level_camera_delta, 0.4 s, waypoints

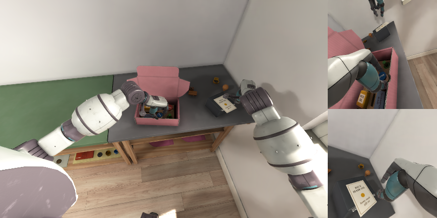R 404 558 512, 16 94 31, 43 -35 83, 14, tips 22 34 153, 23 82 155, 9 54 93. L -26 665 467, 0 100 0, -88 0 -47, 14, tips 21 -34 153, 23 -83 154, 9 -55 79. Base. Camera 711, 0 79 61, 100 0 0

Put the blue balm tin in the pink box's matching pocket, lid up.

R500500500500500500499t500500500i500500500m500500500 L500508500500500500486t500492499i501508498m500500500 B500500500
